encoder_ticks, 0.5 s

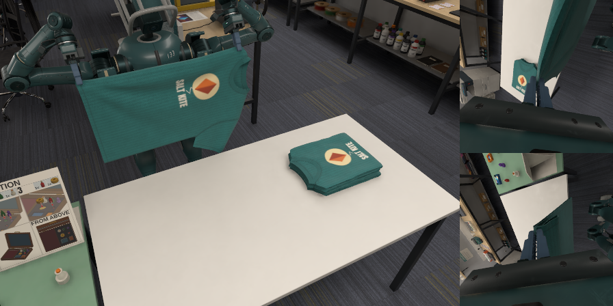R joints 153 82 -83 132 -61 114 -34, 257 -318 488, 54 0 -84, -84 -1 -54, 4. L joints 147 82 -76 132 120 -114 -32, 256 315 490, 55 0 -84, -84 0 -55, 4. Torso joints 395. Base. Camera 1454 -280 1084, -68 31 -66, 42 91 -1
3784,2986,1108,3551,1359,3340,1660,4,3717,2979,1184,3553,3409,749,1678,4,395,0,0,2048

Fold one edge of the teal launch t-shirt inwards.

3778,2981,1117,3547,1361,3343,1662,5,3701,2974,1204,3550,3411,744,1682,6,352,0,0,2048
